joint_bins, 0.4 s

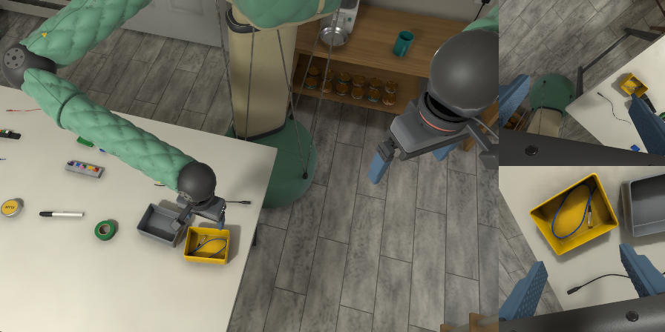R joints 30 71 -46 117 68 -84 81, 607 -465 157, 0 0 -100, -66 -75 0, 80. L joints 105 10 -88 77 103 -98 69, 819 -152 592, 0 0 -100, 0 -100 0, 110. Torso joints 864. Camera 1031 -504 1131, -47 18 -86, 35 94 0

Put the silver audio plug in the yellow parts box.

131 128 130 133 131 122 131 185 128 128 128 128 128 128 128 255 128
